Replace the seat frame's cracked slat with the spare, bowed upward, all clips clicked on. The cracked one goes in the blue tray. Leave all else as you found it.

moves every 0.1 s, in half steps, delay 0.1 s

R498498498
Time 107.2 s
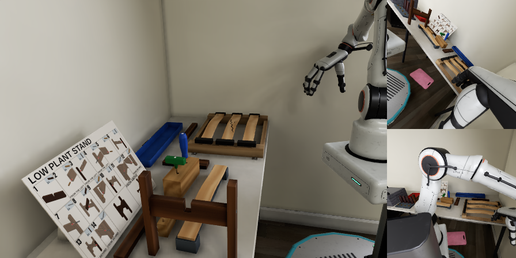C521 R657595594500600500401500488136t521485675i530648677m506649678r482650673l460647646e660494510

hold
Ri501500500m501500500r500485502l500497502
Ri503500500m502500500r501441491l502469509
Rm503500500r502418458l509424494
Ri502501500r503434425l510416453
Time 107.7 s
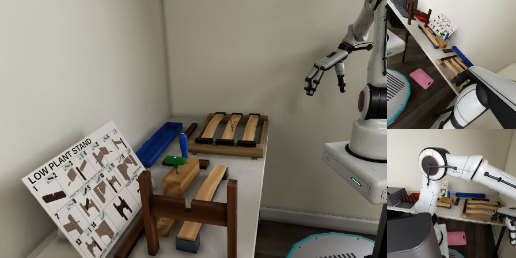C521 R657595594500600500401500488136t521485675i532648677m507649678r483603668l462623654e660494510

Rr502473443l505453435
Rr501495474l502489452
Rl500500485
Ri501499500r501500493l501500494
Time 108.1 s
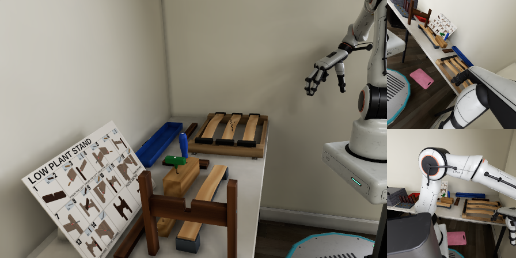C521 R657595594500600500401500488136t521484675i533648677m509649678r485556600l470555589e660494510

R483500494498498498500t500506502i500494501m500494500
R460500488495496495500t500511501i500490500m500488500r500501496
R431500480487498485500t500511501i500494499m500488500
R407502475478504469500t500511500i501496498m500488500
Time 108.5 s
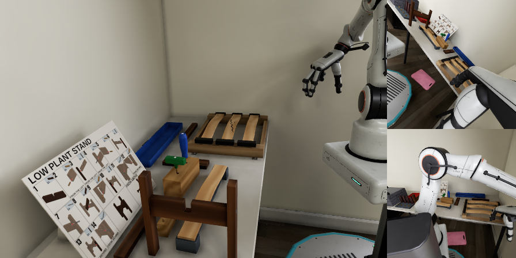C521 R651595592503600496401503486123t522493677i533636680m509640678r486557594l470555585e659493510

R402502478475512460500t500511500i501493499m500488500
R412502480479522455500t500511500i500490500m500488500
R426504483484528456500t500511500i500489500m500488500
R430506484493532456500t500511500i500488500m500488500
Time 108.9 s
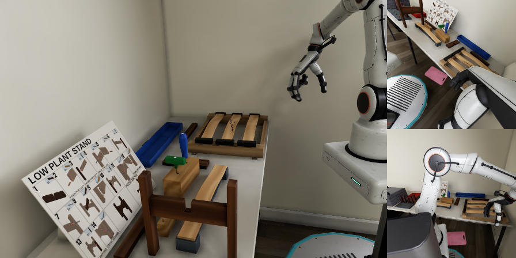C521 R633596587531592477405531495097t522507677i534626678m509624678r486557594l470555585e650493510

R432504482499536457500t500510500i500489500m500488500
R435504481504536458500t500509500i500488500m500488500
R435506481512538462500t500509500i500488500m500488500
R433506480518540463500t500509500i500488500m500488500
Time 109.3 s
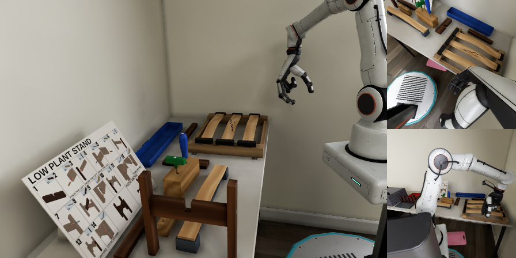C521 R620597583552578465422560517068t522520677i534611678m509608678r486557594l470555585e641494510

R435504479523540468500t500510500i500494500m500495500
R437504479528540471500t500510500i500494500m500496500
R437502479533540476500t500505499i500495499m500495499r500500499l500500499
R437502477538540481500t502523494i499485497m500487496r500500496l500501497
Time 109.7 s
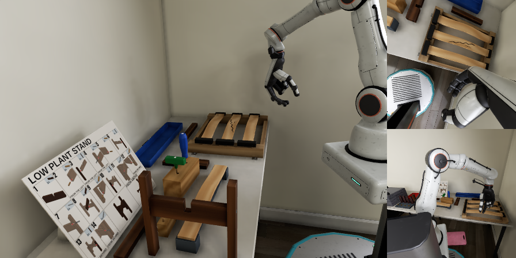C521 R606597579559570460449571549046t522532677i534600678m509599678r486557594l470555585e635493506

R438502475541538488500t500501500i500499500m501500500r500500499l500501500
R440502476542536494500t501513498i499494499m500496499r500501499l500500499
R438502475545536499500t499491502i500506501m500507502r500500502l500499502
R440502474546534505500
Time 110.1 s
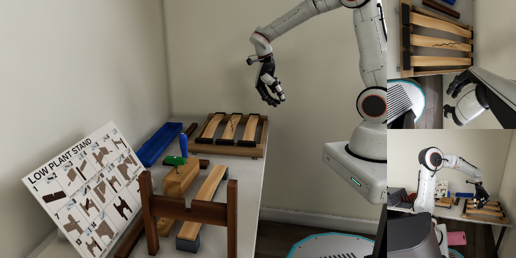C521 R592598575555577466474554580026t523545675i533592677m509592676r486557592l469556583e632491499

R440502472547532511500t499491502
R440502472545530517500
R440504472544530523500
R440504472543528529500
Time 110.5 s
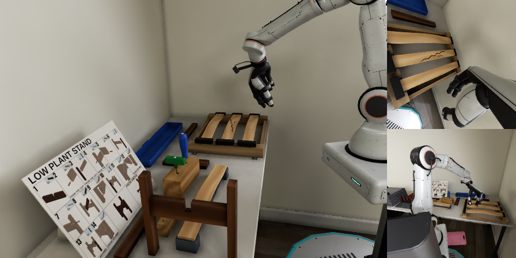C521 R576600570538591487494517598042t521535677i533598678m509598678r486557594l469555585e633489489

R440506472540524533500
R442506472535522538500
R443508470532522543500
R444510472527520546500
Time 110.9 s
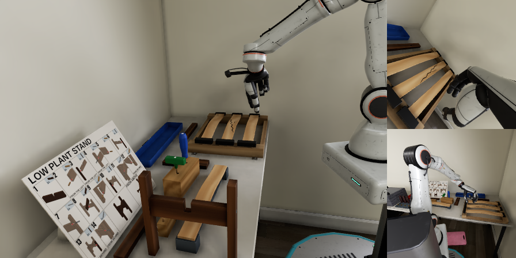C521 R563601566516599507508492599042t521535677i533598678m509598678r486557594l469555585e635488485

R440512474523518549500
R432514472520516551500
R422518470513512546500
R415522468507506538500
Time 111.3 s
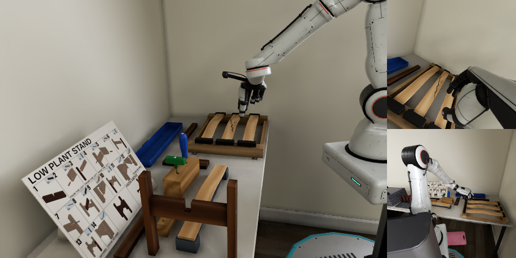C521 R547604561483595525525480595042t521535677i533598678m509598678r486557594l469555585e634488483

R424520474503500525500
R448514483500498512500
R473508492
hold
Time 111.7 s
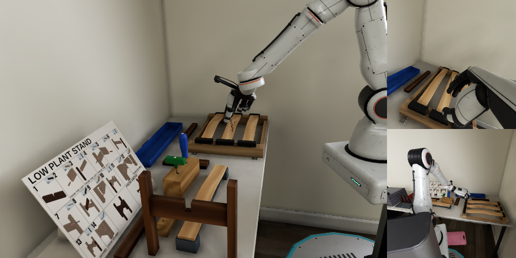C521 R532608556469591527529482594042t521535677i533598678m509598678r486557594l469555585e624490484

hold
hold
R502498500
hold
R502496500
